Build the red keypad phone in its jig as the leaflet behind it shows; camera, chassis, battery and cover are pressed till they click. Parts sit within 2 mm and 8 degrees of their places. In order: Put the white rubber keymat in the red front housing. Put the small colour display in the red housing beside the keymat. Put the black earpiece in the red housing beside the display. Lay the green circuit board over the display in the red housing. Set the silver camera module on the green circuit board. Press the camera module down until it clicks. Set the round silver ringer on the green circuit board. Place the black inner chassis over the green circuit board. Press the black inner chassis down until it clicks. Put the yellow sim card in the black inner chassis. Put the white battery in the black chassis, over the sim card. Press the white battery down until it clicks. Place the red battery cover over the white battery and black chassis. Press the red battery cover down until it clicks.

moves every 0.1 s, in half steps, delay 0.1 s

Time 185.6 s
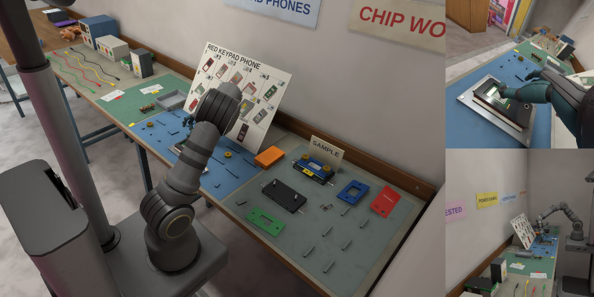C539 R474665473477595479430499571034t553533593i515602594m503558601e495592394

Rt485533479i505508493
Rt489514491i501501500m500506495
Rt496498502i495482515m500482510
Rt495483510i492454525m500443512
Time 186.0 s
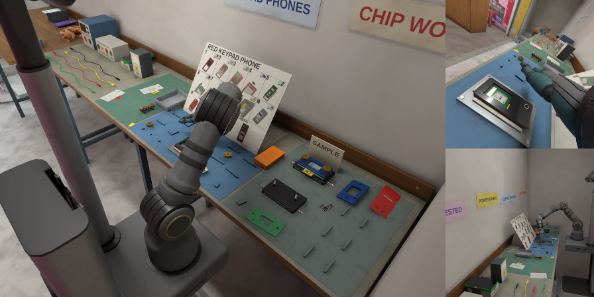C539 R474665473477595479430499571023t550585563i521618584m503623593e495592394

Rt486471511i493432519m501420484
Rt476463503i497444508m502436462
Rt475468495m502469463
Rt483480495
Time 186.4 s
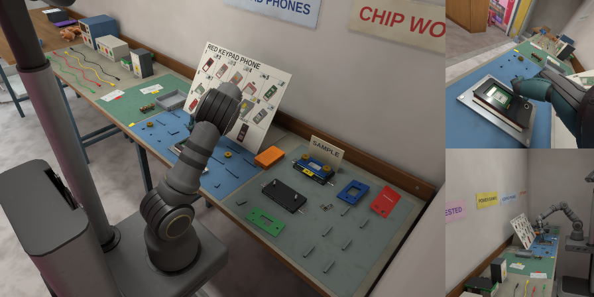C539 R474665473477595479430499571000t536560574i513557608m504544584e495592394

Rt492489498i500495499m500498494
Rt498497499m500499495
R501500498509500501500t497497498
R503502495522502503500i500497499m500500498
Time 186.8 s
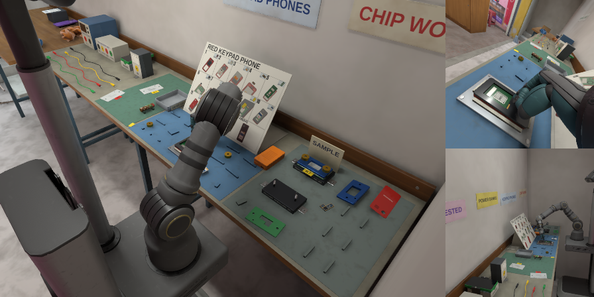C539 R474665473477595479430499571000t520539569i514544606m505536564e495592394

R506504492537504503500i501496499
R507506490544506503500
R508510491540506501500
R507514493532506500500
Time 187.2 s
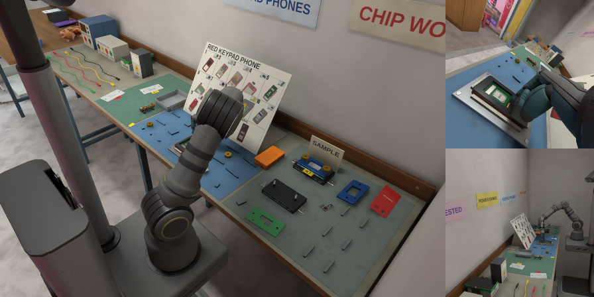C539 R474666472476597495431486571000t517537567i515540605m505536562e497590389

R505516496
R502516497
R501514498
R501514498
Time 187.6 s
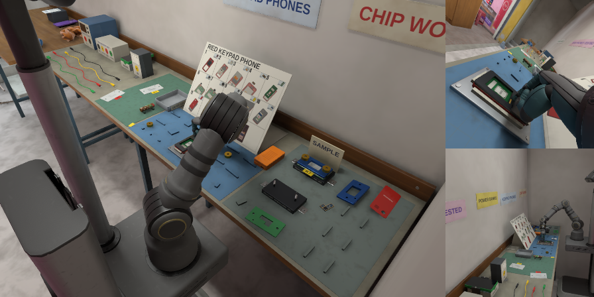C539 R475668472476597509433477571000t517537567i515540605m505536563e499589384

R500518500
R500522500500498500500
R500524500i499500500
hold
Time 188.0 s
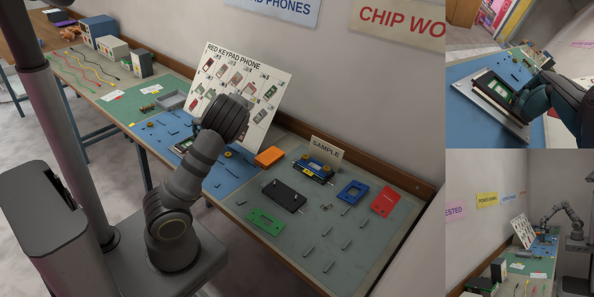C539 R475668472476597510433476570000t517537567i515540605m505536563e500590384

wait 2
R500510500
R500496500497500498500
R499486502493502486500
R498478503489502473500
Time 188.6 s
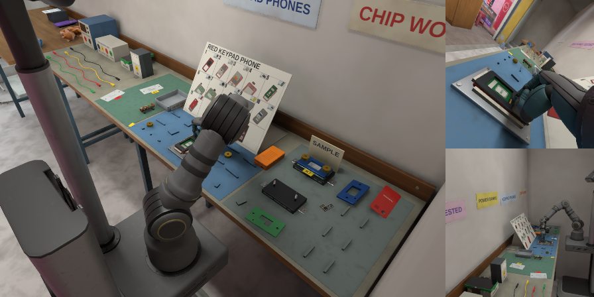C539 R475668472476597510433476570000t517537567i514540605m505536563e500590384

R498472506484502463500
R503474507485502461500
R504480508489502471500
hold
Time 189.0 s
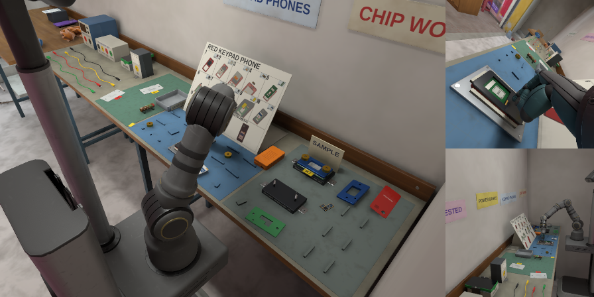C539 R475665473493600503431493572000t517537567i514540605m505536563e490585385

hold
hold
hold
hold
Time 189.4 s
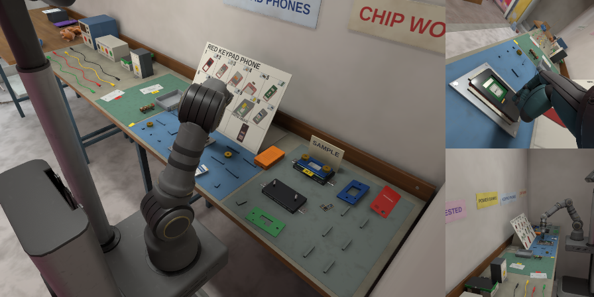C539 R476664473500600500431500572000t517537567i514540605m505536563e487584386

Rt500500507i499507502
Rt499493525i498523504
Rt496472536i498538501
Rt496457528i500540497
Rt497460513i500529496
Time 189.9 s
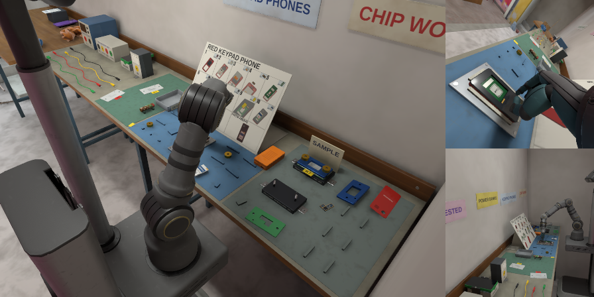C539 R476664473500600500431500572015t515524598i512566608m505536563e487584386

Rt499474501
hold
hold
hold
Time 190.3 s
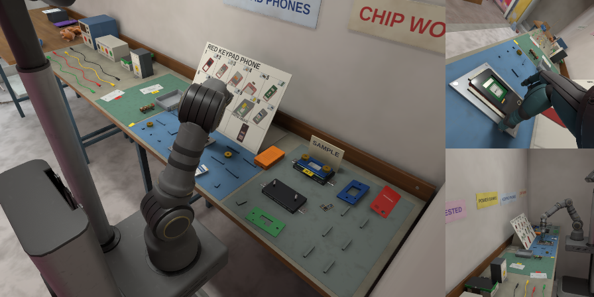C539 R476664473500600500431500572059t513491604i513588604m505536563e487584386

hold
R491500503499506502500t500504501i500491500
R476500510499514502500t500508500i500485493
R456500519499526502500t500511496i500485489
R441500523499534502500t499513489i500489488
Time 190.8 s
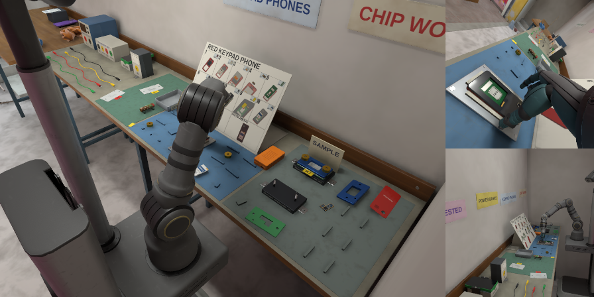C539 R474664474499600500433500574051t513494604i513579604m505536563e487584386

R431502528498542503500t500512487i501491493
R425502529499544504500t500511490i501490497
R423502532499546504500t501511495
R423502532499546504500t500507499i500499500
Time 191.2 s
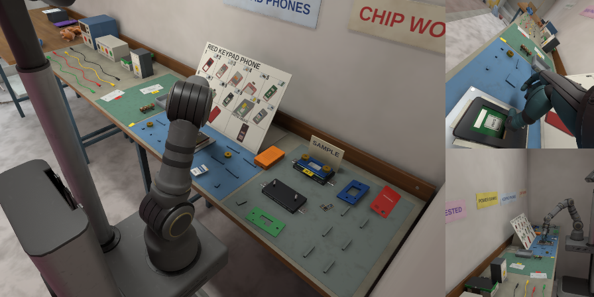C539 R464664478498600498450500587028t513510592i513565592m505536563e481583387

R422500534498548503500t500508498i501491497m500500499
R420500533499548504500t500499500i500499500m500501500
R420500533501548503500t500501500
R419502530501546503500t500501500i500498500m501500500
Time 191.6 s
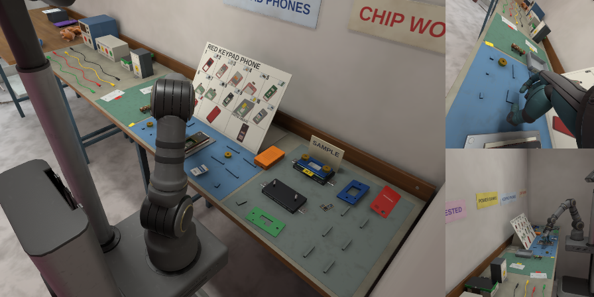C539 R449665485495600498478501598018t513517590i514558591m505537562e472583391

R420500533501546506500t501513496i502487494m500500498
R420500533501546506500t500502499i500498499m500499500
R420500533502548504500t500498501i499506502
R419500530502548504500m500500501
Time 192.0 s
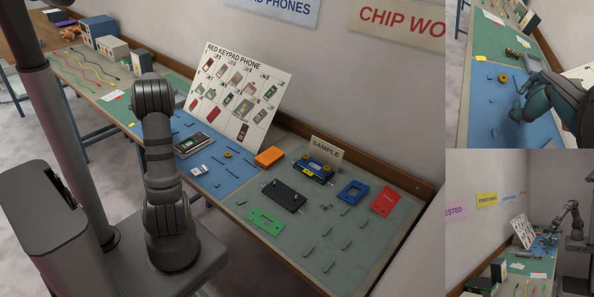C539 R436665490493600500504501600009t514523589i515553589m505536562e460584395

R419500530502548504500
R421500531502548504500i500501500
R422502530502546504500
R425506529502544504500
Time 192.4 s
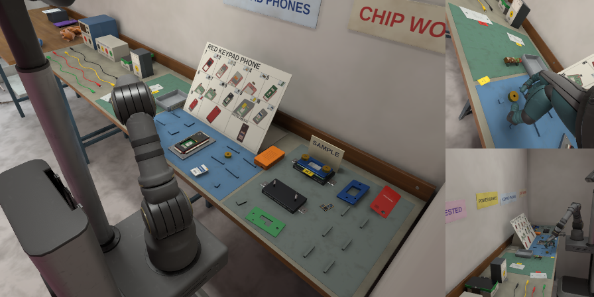C539 R423666496491600502531500595017t514519591i514560591m505537562e448590399

R434514526502534504500
R447522522502522501500
R464526514502510501500
R477524509
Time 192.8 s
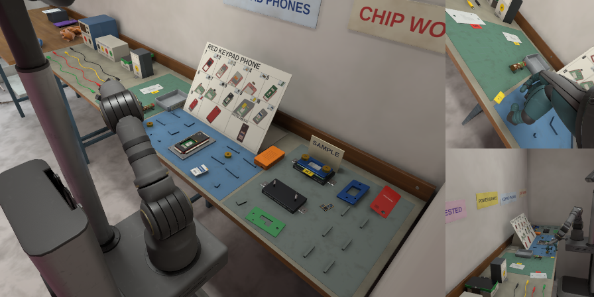C539 R412668501491599505548500588017t514519591i514560591m505537562e438598405

hold
R496506502
hold
hold
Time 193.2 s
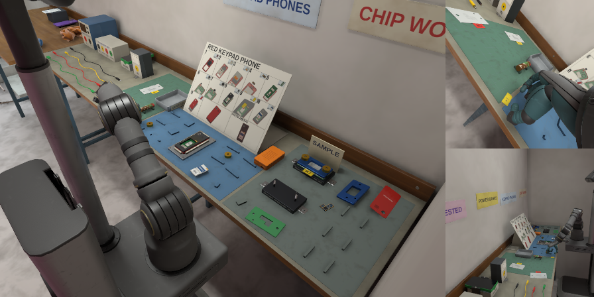C539 R409671502491599505549500587017t514519591i514560591m505537562e436602406

R503500499
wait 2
R499506502
R495516504500502500500
R492526504
R492530504500504500500
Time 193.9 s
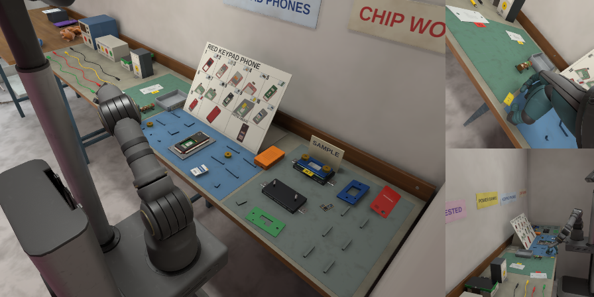C539 R409672502491599505549500587017t514519591i514560591m505537562e436602407

R495528504
R498522503
hold
hold
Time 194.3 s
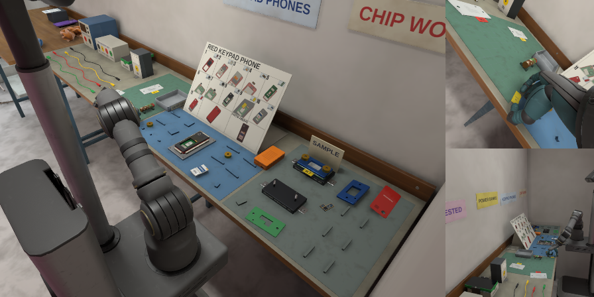C539 R408677503491599505550500586017t513519591i514560591m505537562e434606409

hold
Rt501505500i500495500
hold
hold
Ri501496500
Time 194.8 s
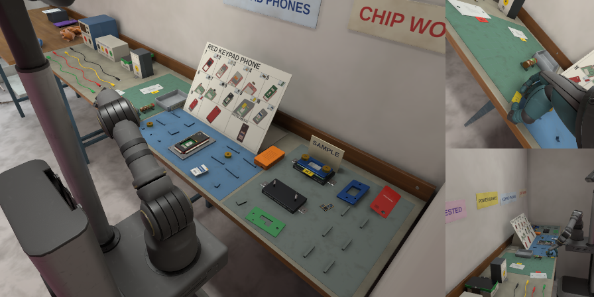C539 R408677503491599506550500586012t514521590i514557591m505537562e434606409

Rt500498500i500499500
Rt500499500m500500499
Rt500501500i500498500m500500498
Rt500501500i500498500m500500497
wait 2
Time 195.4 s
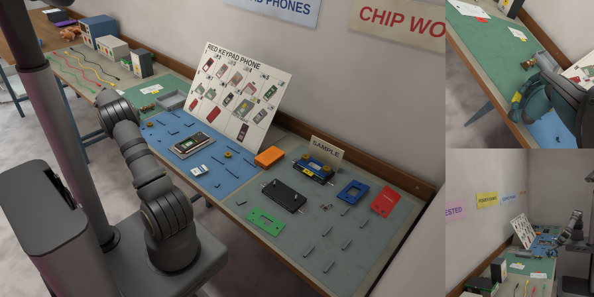C539 R408677503491599506550500586012t514522590i514555591m505537561e434606409

R503494499
R503482499
R504460498
R509444494500502500500t500502499i500497499m500500499
